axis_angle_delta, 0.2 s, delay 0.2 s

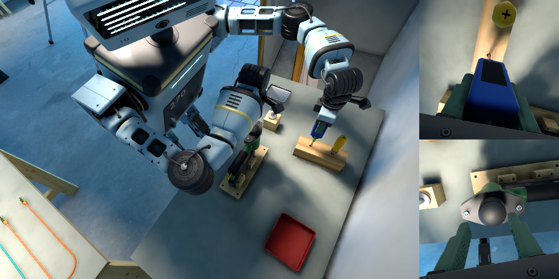R 388 23 1028, 1 2 -100, 10 -99 -2, 49. L 590 147 984, 0 0 -100, 8 -100 0, 42. Base. Camera 594 -385 1673, -40 35 -85, 82 56 -15

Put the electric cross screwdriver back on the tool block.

right position: 0.0 0.0 0.0
left position: 0.0 0.0 -4.0; gripper: 3.2
